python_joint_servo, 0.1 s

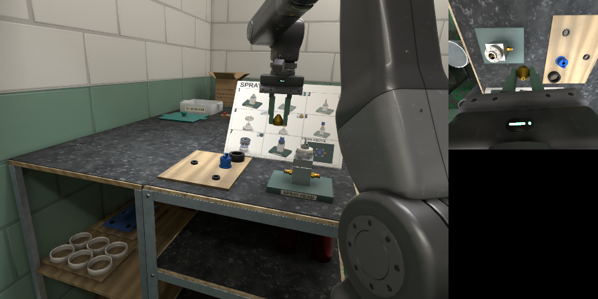R joints -3 32 73 0 74 -154, 584 -38 1095, 1 0 -100, 40 92 0, 27. Torso joints 491. Base. Camera -134 236 1237, 94 -16 -30, -16 -99 3
arm.servo_j([-0.051, 0.557, 1.282, 0.000, 1.294, -2.682])
arm.gripper.move(0.027)
torso.move(0.491)
base.move(0.000, 0.000, 0.000)

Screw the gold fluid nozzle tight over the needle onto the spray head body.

arm.servo_j([0.009, 0.506, 1.345, 0.004, 1.291, -2.805])
arm.gripper.move(0.000)
